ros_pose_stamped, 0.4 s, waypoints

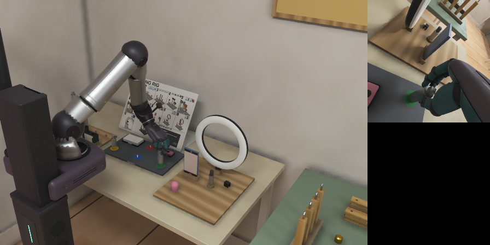R 479 -86 840, 1 0 -100, -8 -100 0, 16, tips 17 30 124, 24 61 125, 6 63 125, -10 43 56, -22 42 51. Base. Camera -679 -1016 1781, 72 50 -47, 58 -81 2
pose: {position: {x: 0.4785, y: -0.0857, z: 0.8396}, orientation: {x: 0.999, y: -0.040, z: 0.004, w: 0.001}}
gripper: {position: 0.0163}
thumb: {thumb_x: 0.0167, thumb_y: 0.0304, thumb_z: 0.1241}
index: {index_x: 0.0240, index_y: 0.0605, index_z: 0.1245}
middle: {middle_x: 0.0057, middle_y: 0.0629, middle_z: 0.1252}
ring: {ring_x: -0.0099, ring_y: 0.0429, ring_z: 0.0557}
little: {little_x: -0.0216, little_y: 0.0416, little_z: 0.0505}
base: {forward: 0.0000, left: 0.0000, turn_left: 0.000}

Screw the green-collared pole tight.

pose: {position: {x: 0.4770, y: -0.0848, z: 0.8401}, orientation: {x: 0.998, y: -0.065, z: 0.000, w: 0.003}}
gripper: {position: 0.0232}
thumb: {thumb_x: 0.0162, thumb_y: 0.0257, thumb_z: 0.1240}
index: {index_x: 0.0241, index_y: 0.0639, index_z: 0.1245}
middle: {middle_x: 0.0058, middle_y: 0.0661, middle_z: 0.1251}
ring: {ring_x: -0.0100, ring_y: 0.0432, ring_z: 0.0555}
little: {little_x: -0.0210, little_y: 0.0408, little_z: 0.0512}
base: {forward: 0.0000, left: 0.0001, turn_left: 0.000}
